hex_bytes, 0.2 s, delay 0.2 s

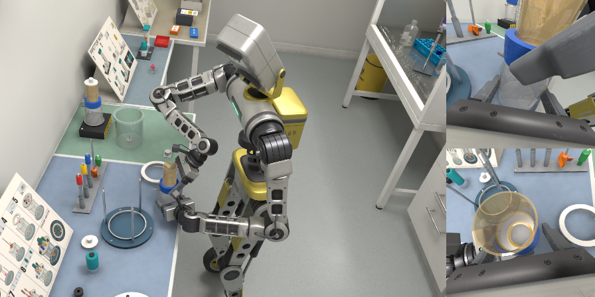R -62 1132 1151, -59 78 -19, -30 0 95, 86. L -63 1212 1147, -44 36 82, 88 0 47, 79. Base. Camera 2048, 8 63 77, 99 -12 0

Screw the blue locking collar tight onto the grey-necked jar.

804807806A437FA54B3818008008008008008005B3800800800
